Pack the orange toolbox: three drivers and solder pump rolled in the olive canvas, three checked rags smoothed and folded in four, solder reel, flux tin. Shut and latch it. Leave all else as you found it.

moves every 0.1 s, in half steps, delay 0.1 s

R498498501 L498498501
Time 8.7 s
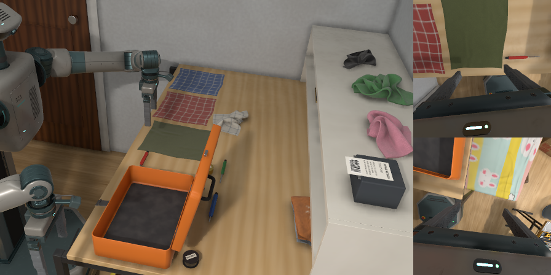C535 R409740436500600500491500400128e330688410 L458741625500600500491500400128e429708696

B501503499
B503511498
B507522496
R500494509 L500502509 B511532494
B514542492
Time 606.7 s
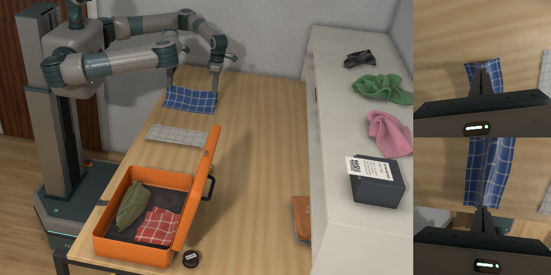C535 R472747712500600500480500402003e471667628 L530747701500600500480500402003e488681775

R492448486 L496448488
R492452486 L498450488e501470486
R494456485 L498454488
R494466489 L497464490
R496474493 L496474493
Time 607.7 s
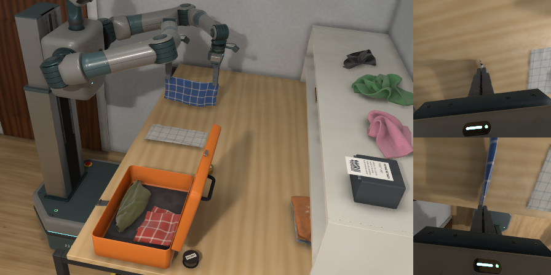C535 R471736709500600500481500402003e470661625 L529736698499600500480500402003e488674772

R496498497
hold
R496498497
hold
hold
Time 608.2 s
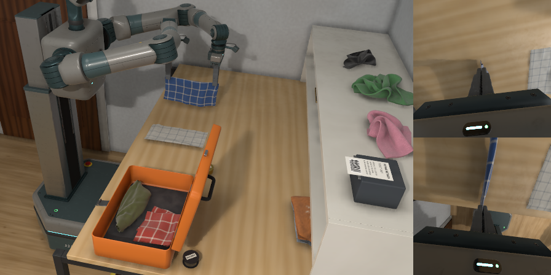C535 R471736709500600500481500402003e470661625 L529736698499600500480500402003e488674772

hold
hold
hold
hold
hold
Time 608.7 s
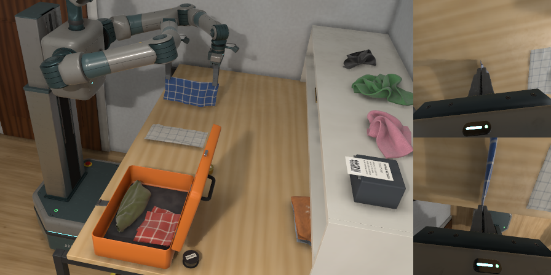C535 R471736709500600500481500402003e470661625 L529736698499600500480500402003e488674772

hold
hold
hold
hold
hold
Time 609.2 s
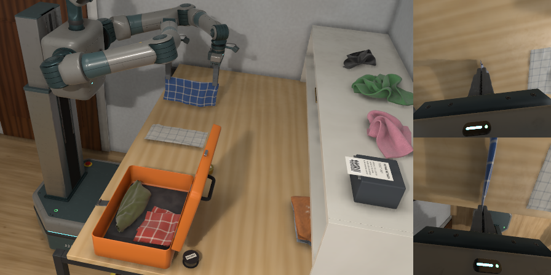C535 R471736709500600500481500402003e470661625 L529736698499600500480500402003e488674772

hold
R495500496502500499500 L497500495
R496502493 L498502492502498499500
R494508485504502500500 L496508484504498498500
R493512479506502499500 L495512478508500498500
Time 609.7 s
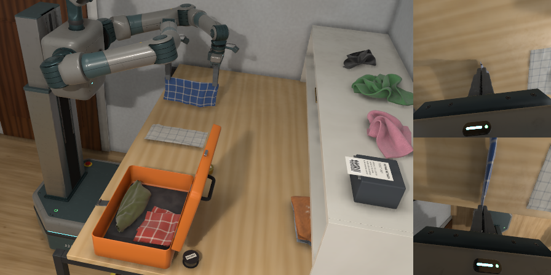C535 R471737708500600501481501402003e470661623 L529737697500600501481501402003e489674771

R491516475508502498500 L492516472508500498500
R490518473510500497500 L492518468510500497500
R490522469509500500500 L492520468510498497500
R490524469509500500500 L491522466510500497500
R490526465509500500500e501516447 L493524465510500497500
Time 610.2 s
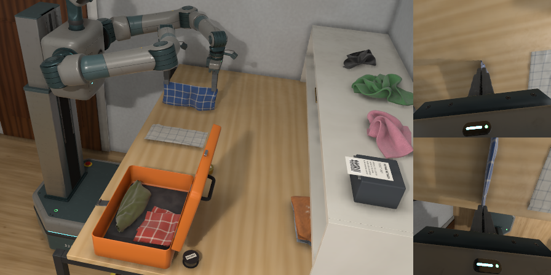C535 R469741702502600508480508402003e471665613 L528742690501600508481508402003e492675763

R490528465511500499500e500520445 L492526464510500497500
R489528463509500500500 L492528464508500498500
R489530463509500500500 L491528462508500498500
R491530462508500498500 L491530462508500498500
R491530462510500497500 L492530464510500497500
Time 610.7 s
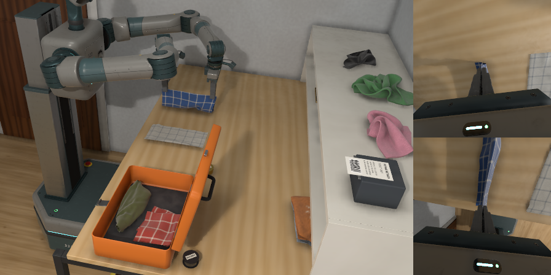C535 R468748694503599515480515403003e470669601 L526748682502599515481515403003e494677753

R489528463510500497500 L491528462509500495500
R489528463509500500500 L491526462509500495500
R490526465509500500500 L492526464510500497500
R491526466511500499500 L491526466510500497500
R490524469511500499500 L492524468510500497500
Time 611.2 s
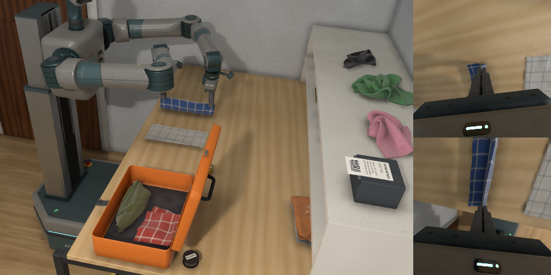C535 R467754687504598521481522404003e469676589 L525754675504598521482522404003e496680741

R490522469511500499500 L493522470510500497500
R491520471510500497500 L493520470510500497500
R491520471512500496500 L494520472512500496500e499506444
R491522471512500498500 L494520472512500496500
R491522471512500498500 L494520472512502498500
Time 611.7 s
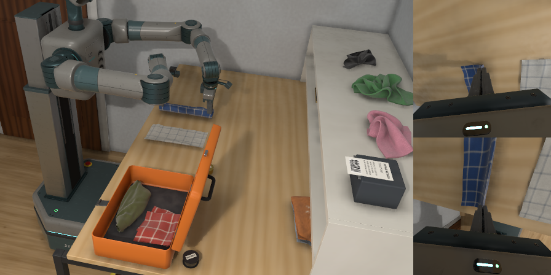C535 R465759680506595530481530407003e465683577 L524759669506595529482530406003e496682730

R492522472511500499500 L492520472511500499500
R493520474511500499500 L493520474510500497500
R492518477509500500500 L494516476510500497500
R492514477508500498500 L494514476510500497500
R493512479508500498500 L493512479508500498500
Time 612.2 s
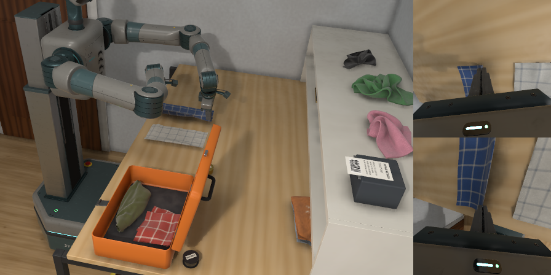C535 R464764674508592537481538409003e460689566 L523764662507592538483538409003e495685718

R492512481508500498500 L495510482507500496500
R493512483506500499500 L496510484505502497500
R494510485506500499500 L496510484505502497500
R494510485 L496510484
R495508487504500500500 L495508487504500498500
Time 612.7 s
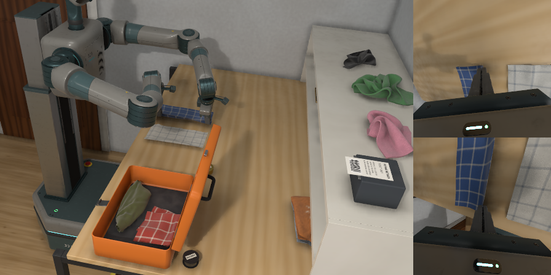C535 R463766670508591542482543411003e456694559 L522766659508591541483542411003e494687711

R497506490 L497504490504500498500
R497504495502500499500 L497502495
R496502497502500499500 L499500498502500499500
hold
hold
